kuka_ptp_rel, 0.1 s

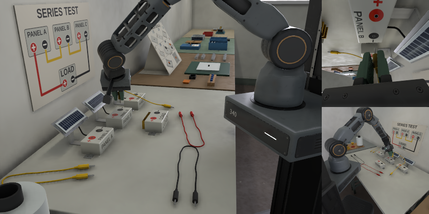R joints 26 46 90 -43 49 114, 485 -313 102, -18 -49 -85, 94 -33 -1, 12. Torso joints 527. Base. Camera 677 650 427, -32 -88 -36, -94 35 -1

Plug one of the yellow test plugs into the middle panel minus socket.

PTP_REL {A1 0.00, A2 0.14, A3 -0.14, A4 0.02, A5 0.02, A6 -0.03}
GRIP(0.0)
